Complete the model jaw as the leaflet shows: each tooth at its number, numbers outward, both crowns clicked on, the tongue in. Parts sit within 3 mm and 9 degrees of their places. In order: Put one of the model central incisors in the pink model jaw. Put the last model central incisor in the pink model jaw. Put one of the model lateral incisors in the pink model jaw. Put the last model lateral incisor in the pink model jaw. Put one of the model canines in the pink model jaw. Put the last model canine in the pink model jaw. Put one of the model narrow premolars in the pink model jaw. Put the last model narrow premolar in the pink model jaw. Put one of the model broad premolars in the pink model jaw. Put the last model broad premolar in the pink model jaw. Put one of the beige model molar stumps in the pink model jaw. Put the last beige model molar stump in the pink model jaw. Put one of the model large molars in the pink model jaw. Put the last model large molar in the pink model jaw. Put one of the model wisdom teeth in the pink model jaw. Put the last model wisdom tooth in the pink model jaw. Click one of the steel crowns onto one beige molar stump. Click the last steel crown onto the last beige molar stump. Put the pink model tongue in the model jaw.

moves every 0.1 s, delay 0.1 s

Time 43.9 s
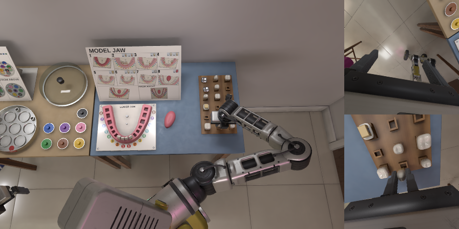C572 R553790330500600500600500495020e596707280 L351745247500600500580500560110e375685179

R449482496499528500500
R439493495499533500500
R435499495500535500500
R434500495500536500500
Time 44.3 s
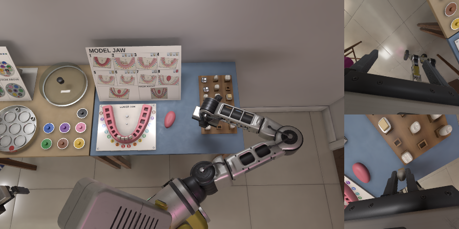C572 R530782328501600500589499454020e593712292 L351745247500600500580500560110e375685179

R434500495500536501500
R435500495500536501500
R434500494500536500500e440536550
R434500495501536500500e434529542
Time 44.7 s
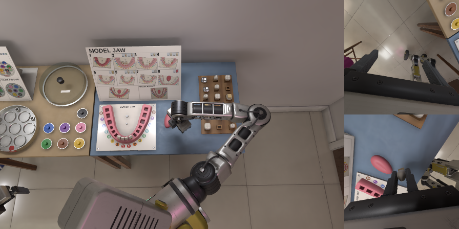C572 R501782326500600499553499415020e576729318 L351745247500600500580500560110e375685179

R434500495501536500500e431523533
R434501494500536501500
R434500494500536501500
R435500494500536501500e434503510
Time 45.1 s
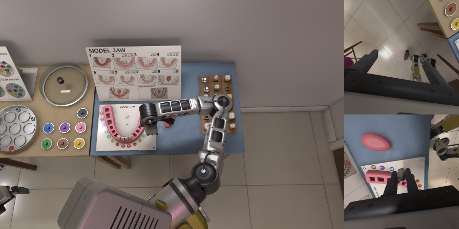C572 R472783324501600500501500400020e546740333 L351745247500600500580500560110e375685179

R435500494501536501500e435497504
R435500495501535501500e435499497
R437501495500534501500
R448504496500528501500
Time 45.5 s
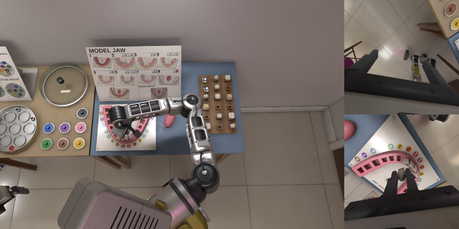C572 R444783322501600500450500414020e516741335 L351745247500600500580500560110e375685179

R463506497500520501500
R480506499500512501500
R493504500
R499502500
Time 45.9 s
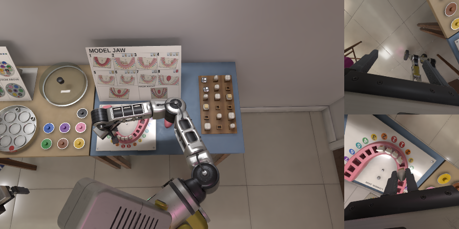C572 R430785321500600500429500430020e500742331 L351745247500600500580500560110e375685179

hold
hold
R500507501
R500514501
R500517500
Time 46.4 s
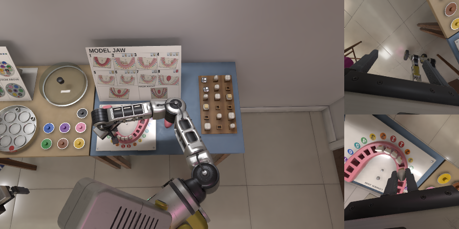C572 R430786321500600500429500430020e500742331 L351745247500600500580500560110e375685179

R500517500
R500515500
R500514500
R500513500
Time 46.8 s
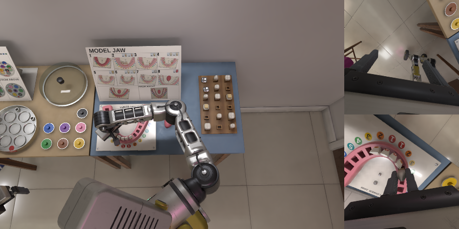C572 R430793321500600500429500430020e501746330 L351745247500600500580500560110e375685179

R500511500
R500506500
hold
hold
